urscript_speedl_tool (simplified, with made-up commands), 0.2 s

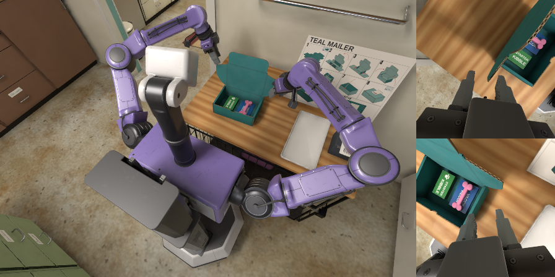R 252 621 604, -16 89 43, 98 9 19, 35. L 3 581 816, 36 93 4, -5 6 -100, 38. Base. Camera 798, -6 85 53, 100 7 0

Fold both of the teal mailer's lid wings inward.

right: speedl(in_tool([0.087, 0.193, -0.007, 0.43, 0.80, -1.22]), a=5)
right: rq_move(151)
left: speedl(in_tool([0.000, 0.000, 0.000, 0.00, 0.00, 0.00]), a=5)
left: rq_move(152)
set_base([0.000, 0.000, 0.00])
